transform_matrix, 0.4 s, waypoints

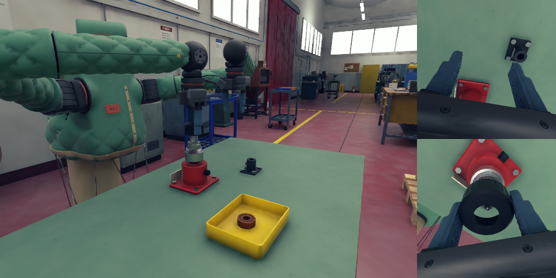R 694 -129 183, 0 0 -100, 83 -57 0, 58. L 695 119 217, 0 0 -100, 100 -2 0, 60. Base. Camera 1147 -707 337, -55 80 -25, 82 57 -1
right matrix: 0.565 0.825 -0.001 0.694 0.825 -0.565 0.001 -0.129 0.000 -0.001 -1.000 0.183; gripper: 0.058
left matrix: 0.018 1.000 -0.002 0.695 1.000 -0.018 -0.004 0.119 -0.004 -0.002 -1.000 0.217; gripper: 0.060
base: 0.000 0.000 0.000

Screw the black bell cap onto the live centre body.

right matrix: 0.567 0.824 0.001 0.694 0.824 -0.567 0.002 -0.131 0.002 0.000 -1.000 0.146; gripper: 0.049
left matrix: 0.018 1.000 -0.002 0.695 1.000 -0.018 -0.003 0.118 -0.003 -0.002 -1.000 0.217
